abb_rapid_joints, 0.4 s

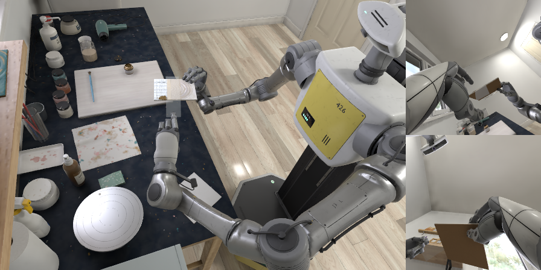R joints -12 31 -1 109 9 62 34, 458 -357 264, 73 57 37, -35 -14 92, 0, tips 17 40 134, 25 58 136, 5 54 136, -11 51 131. L joints 75 30 -93 77 32 59 50, 584 -149 264, -30 -88 -37, 9 36 -93, 48, tips 11 -6 134, 17 -94 135, 7 -47 80, -11 -43 72. Torso joints 672. Camera 744 410 927, -28 -58 -76, -94 34 9
T_ROB_R: MoveAbsJ [-12.2,30.6,-1.0,108.8,8.5,62.0,33.6], vmax, fine, tool0;
T_ROB_R: g_MoveTo 0.0;
T_ROB_R: Set_thumb [16.9,40.3,133.8];
T_ROB_R: Set_index [24.9,57.7,135.9];
T_ROB_R: Set_middle [5.3,53.9,135.5];
T_ROB_R: Set_ring [-11.3,51.2,131.2];
T_ROB_L: MoveAbsJ [74.8,30.4,-92.7,77.1,32.2,59.0,49.8], vmax, fine, tool0;
T_ROB_L: g_MoveTo 48.1;
T_ROB_L: Set_thumb [11.3,-6.2,133.9];
T_ROB_L: Set_index [16.5,-94.1,135.2];
T_ROB_L: Set_middle [6.9,-47.0,80.0];
T_ROB_L: Set_ring [-10.7,-43.2,71.6];
Set_torso [672.0];

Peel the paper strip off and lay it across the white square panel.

T_ROB_R: MoveAbsJ [-12.2,30.5,-1.0,108.7,8.5,62.1,33.5], vmax, fine, tool0;
T_ROB_R: Set_thumb [9.9,60.2,125.9];
T_ROB_R: Set_index [21.7,43.9,129.7];
T_ROB_R: Set_middle [5.4,45.9,131.0];
T_ROB_R: Set_ring [-10.9,46.7,128.8];
T_ROB_L: MoveAbsJ [74.4,27.8,-91.4,77.5,32.8,55.7,48.6], vmax, fine, tool0;
T_ROB_L: g_MoveTo 37.4;
T_ROB_L: Set_thumb [12.6,-11.9,133.9];
T_ROB_L: Set_index [16.6,-85.0,135.2];
T_ROB_L: Set_middle [6.7,-47.0,79.5];
T_ROB_L: Set_ring [-11.0,-43.2,72.0];
